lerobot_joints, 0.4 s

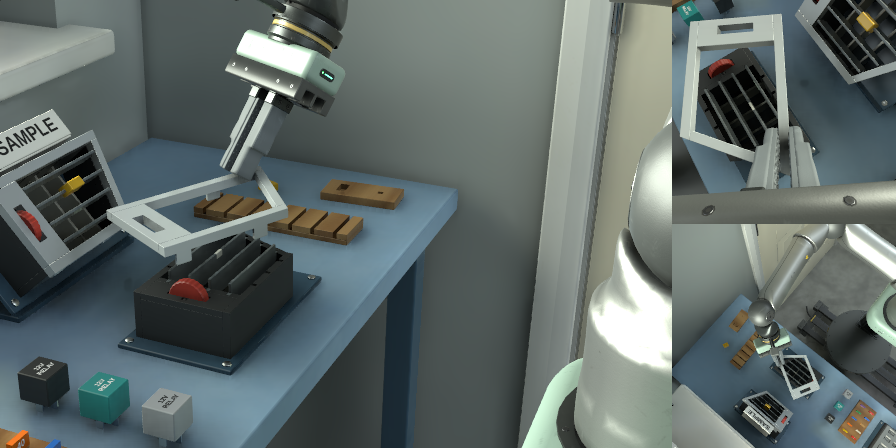R joints 92 80 89 101 129 -68 -60, 481 -248 122, 26 50 -83, 88 -47 -1, 8. Torso joints 503. Base. Camera 40 609 487, 34 -85 -41, -93 -38 2
{"j1.pos": 92.4, "j2.pos": 79.9, "j3.pos": 89.0, "j4.pos": 101.3, "j5.pos": 128.9, "j6.pos": -68.1, "j7.pos": -59.6, "grip.pos": 7, "t1.pos": 503.0, "forward.pos": 0.0, "left.pos": 0.0, "turn_left.pos": 0.0}

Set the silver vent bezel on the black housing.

{"j1.pos": 84.5, "j2.pos": 82.5, "j3.pos": 89.5, "j4.pos": 91.8, "j5.pos": 130.4, "j6.pos": -79.8, "j7.pos": -75.4, "grip.pos": 0, "t1.pos": 503.0, "forward.pos": 0.1, "left.pos": -0.2, "turn_left.pos": 0.0}
